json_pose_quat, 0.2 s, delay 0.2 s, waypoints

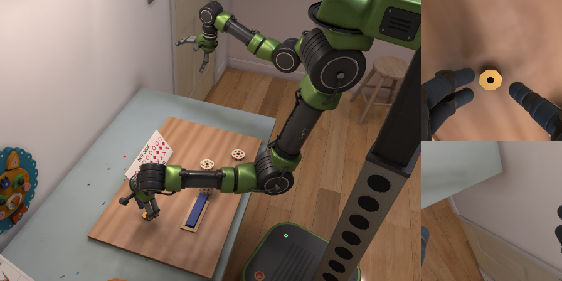R 768 -154 245, 65 6 -76, 75 8 65, 126, tips 0 -75 146, 12 74 147, -12 74 147. L 477 470 55, 0 0 -100, 97 -23 0, 35, tips 0 26 145, 12 -25 147, -12 -26 147. Base. Camera -113 984 1083, 41 -61 -68, -81 -58 3
{"right": {"position": [0.768, -0.154, 0.245], "rotation": [0.235, 0.629, 0.695, 0.258], "gripper": 0.126, "thumb": [0.000, -0.075, 0.146], "index": [0.012, 0.074, 0.147], "middle": [-0.012, 0.074, 0.147]}, "left": {"position": [0.477, 0.470, 0.055], "rotation": [0.001, -0.784, -0.621, 0.002], "gripper": 0.035, "thumb": [0.000, 0.026, 0.145], "index": [0.012, -0.025, 0.147], "middle": [-0.012, -0.026, 0.147]}, "base": [0.000, 0.000, 0.000]}

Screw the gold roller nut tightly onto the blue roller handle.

{"right": {"position": [0.768, -0.155, 0.245], "rotation": [0.232, 0.630, 0.695, 0.256]}, "left": {"position": [0.477, 0.470, 0.035], "rotation": [0.002, -0.785, -0.620, -0.002], "gripper": 0.025, "thumb": [0.000, 0.021, 0.145], "index": [0.012, -0.019, 0.147], "middle": [-0.012, -0.020, 0.147]}}
